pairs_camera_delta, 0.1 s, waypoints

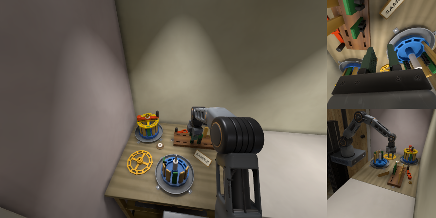R 193 174 755, 0 81 58, 16 57 -80, 28. Base. Camera 769, 0 -81 -59

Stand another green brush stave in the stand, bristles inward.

position x=+5 y=-8 z=+22 rotation rx=+0.3 ry=+4.4 rz=+3.4 | base forward=+0 left=+0 turn_left=+0.0
